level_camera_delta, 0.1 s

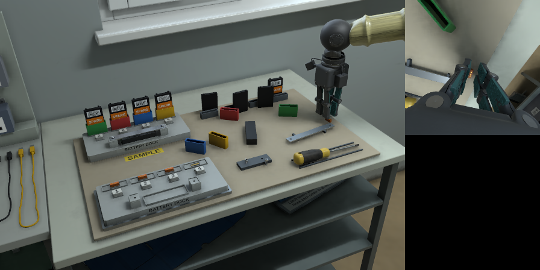R 346 621 1090, 0 100 0, 88 0 47, 18. Base. Camera 667, -3 54 84, 100 5 0

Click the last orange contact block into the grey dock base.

R501510499500503500501 B500500500
